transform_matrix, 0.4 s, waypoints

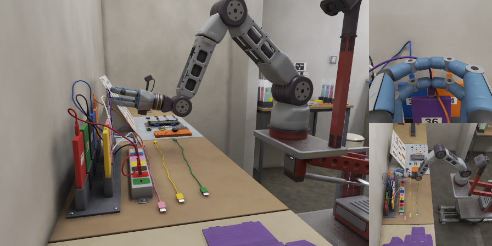R 1051 53 219, 98 0 19, 0 -100 0, 0, tips 18 -6 131, 18 5 132, -18 8 131, -18 -7 131. Base. Camera 1008 976 310, -23 -95 -21, -97 23 0
matrix: -0.191 -0.003 0.982 1.051 0.005 -1.000 -0.003 0.053 0.982 0.004 0.191 0.219; gripper: 0.000; thumb: 0.018 -0.006 0.131; index: 0.018 0.005 0.132; middle: -0.018 0.008 0.131; ring: -0.018 -0.007 0.131
base: 0.000 0.000 0.000

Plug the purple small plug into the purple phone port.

matrix: -0.179 -0.007 0.984 1.050 0.005 -1.000 -0.006 0.053 0.984 0.004 0.179 0.207; thumb: 0.018 0.005 0.123; index: 0.018 -0.011 0.121; middle: -0.018 -0.006 0.122; ring: -0.018 0.007 0.121
base: -0.001 0.000 0.000
